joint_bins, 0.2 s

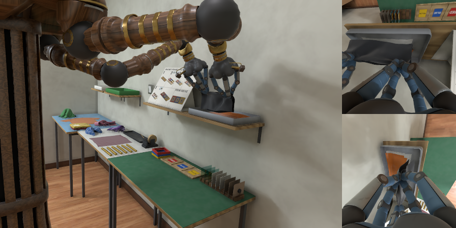R joints 72 95 -84 117 75 -70 -80, 729 -382 547, 52 3 -85, -54 79 -30, 1, tips 0 -8 179, 17 3 179, 3 13 180, -11 0 179. L joints -75 74 62 92 -56 -89 -59, 748 -212 548, 49 -22 -85, -48 75 -46, 0, tips 0 8 182, 11 0 184, -6 -9 183, -17 0 173. Torso joints 462. Base. Camera -210 -1042 627, 65 74 -17, 76 -65 5

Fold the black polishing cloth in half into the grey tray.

127 125 125 128 123 129 129 0 128 128 128 128 128 128 128 128 128 128 128 128 128 125 129 128 131 130 128 0 128 128 128 128 128 128 128 128 128 128 128 128 128 128 128 128
